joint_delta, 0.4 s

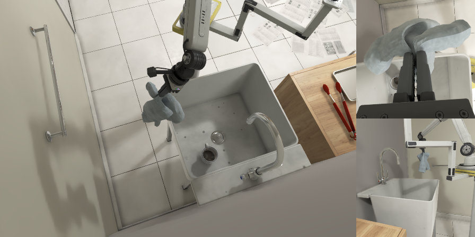R joints -22 17 99 -39 57 87, 594 90 1179, 40 -41 -82, -71 -71 0, 3. Camera 918 296 1943, -32 -13 -94, -45 89 3

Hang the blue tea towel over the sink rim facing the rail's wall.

R433603438485505585502
